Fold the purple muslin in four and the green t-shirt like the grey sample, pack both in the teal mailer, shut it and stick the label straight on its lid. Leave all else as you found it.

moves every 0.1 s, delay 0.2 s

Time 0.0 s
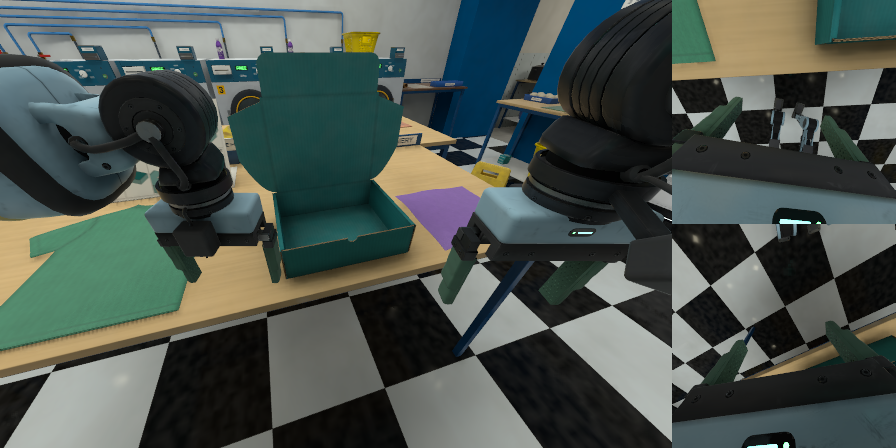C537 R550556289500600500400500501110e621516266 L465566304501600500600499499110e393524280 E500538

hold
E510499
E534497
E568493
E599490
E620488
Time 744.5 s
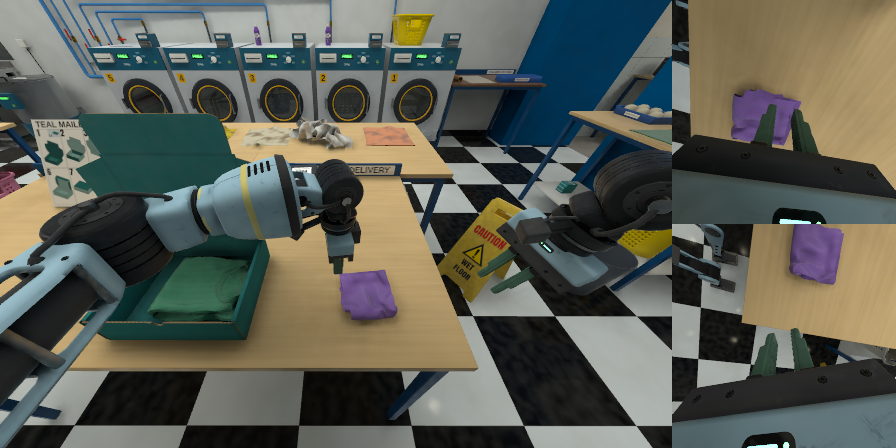C541 R571585306472595510460479589020e642538248 L503605331500600500487500599022e432552301 E500542

R494503504501495498503 L492496497501504500500
R492505506501493498500 L490495496501505501500
R492506506501492498500 L488495495501505501500
R491506506501492498500 L487494494501506501500
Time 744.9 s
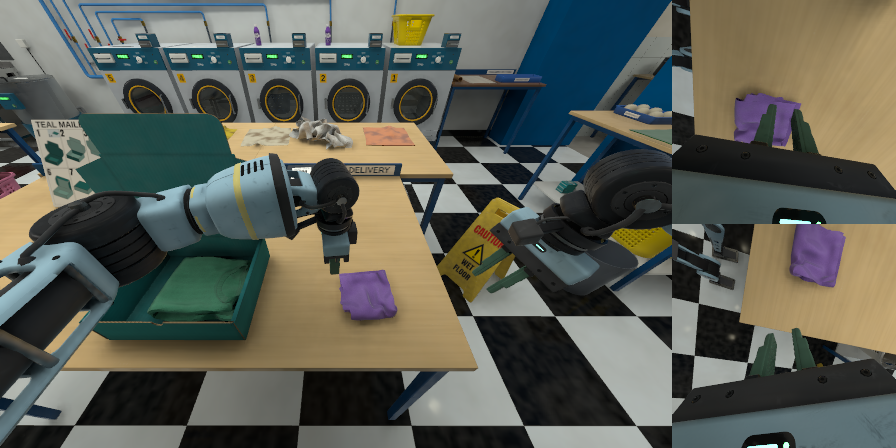C541 R568587307473596509454479586023e640537252 L500603330500600501492499600022e429551301 E500542

R490506507501491498504 L486492494501508500500
R489507508502489497500 L484491494501508500500
R487509509502488497500 L481491493501509501503
R486510509502487497500 L479490491501510501500
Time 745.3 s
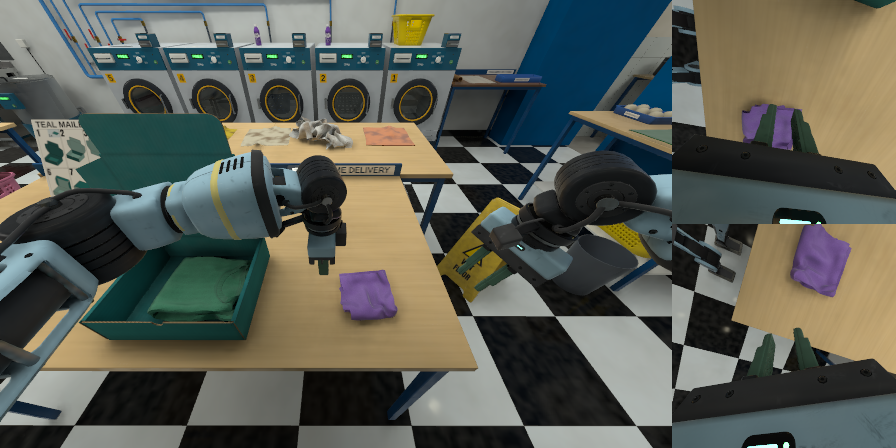C541 R565589310475597508443479580027e638537256 L494601327500600503502497600022e424549300 E500542

R485511510502485496506 L478489490501511501500
R484512510502484496500 L476487490501512502500
R484513511503484496503 L475486490502513502500
R483514511503483496500e484500520 L474486489502514501500
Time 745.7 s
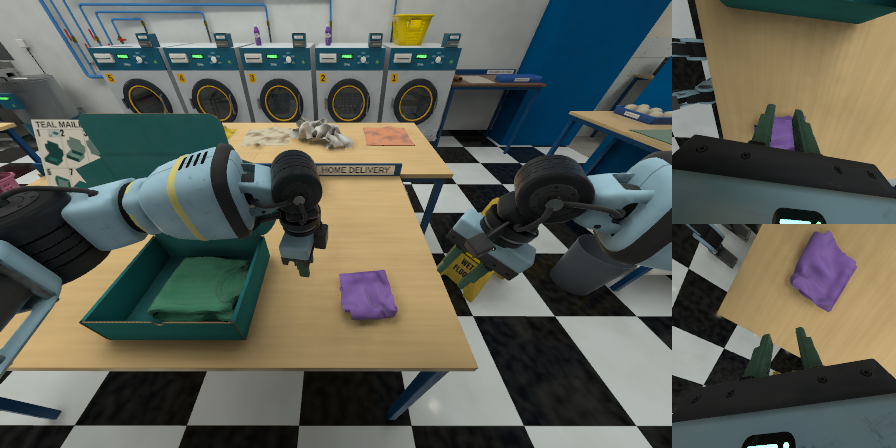C541 R559593314479598505426481565033e633537265 L485596323499600505517495598025e414547298 E500542

R482515510503482496504e481500521 L473486488502514501500
R483515510503482496500 L472486488501513501500
R483516510502482496500 L472486489501514502503
R483516509501484496500 L474487489502514502500
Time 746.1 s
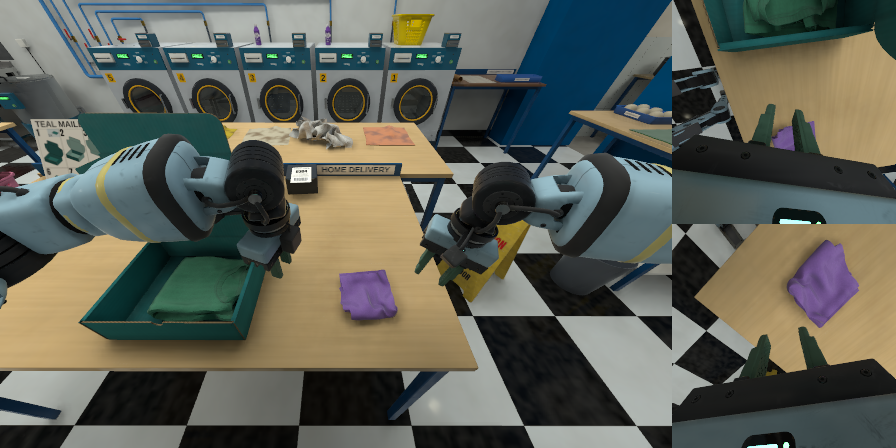C541 R551600319484599504411483543040e625538274 L474590319498600509537492592025e403544294 E500542

R484515508501486496500 L475486489502513501500
R486515507501488497500 L475487489501512501500
R487514506501489497504 L477488490501511501500
R488513505500490498500 L480489492502510501500
